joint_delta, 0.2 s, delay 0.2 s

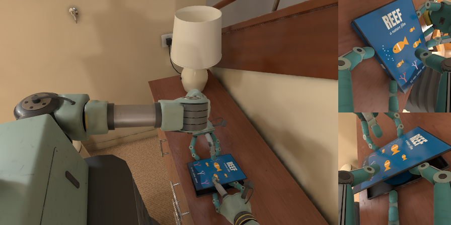R joints 53 29 -75 93 -95 43 -89, 487 58 44, 6 85 -52, 50 -48 -72, 63, tips 0 -37 146, 32 18 146, -39 19 147. L joints 83 -11 123 79 52 139 142, 498 187 40, -3 -82 -58, -1 -58 82, 82, tips 0 48 147, 43 -23 147, -41 -28 146. Torso joints 372. Camera 269 -160 717, 15 68 -72, 96 -26 -5

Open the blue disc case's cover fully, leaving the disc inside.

R483476526439597550332483t500500500i501500500m523489497 L494511523494505515488485t500500500i491516497m499529499
